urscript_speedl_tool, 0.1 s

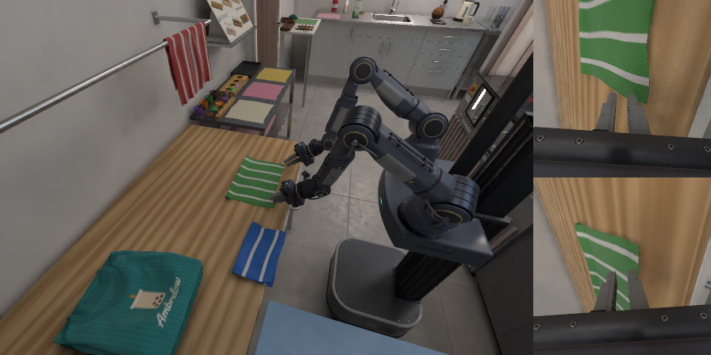R 105 782 920, -79 61 6, 59 79 -18, 14. L 34 782 682, -75 62 23, 59 79 -17, 14. Base. Camera 1650, 0 69 72, 100 0 0

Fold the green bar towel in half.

speedl(in_tool([0.000, 0.000, 0.000, 0.00, 0.00, 0.00]), a=5) # right
rq_move(223) # right
speedl(in_tool([0.000, 0.000, 0.000, 0.00, 0.00, 0.00]), a=5) # left
rq_move(223) # left
set_base([0.000, 0.000, 0.00])
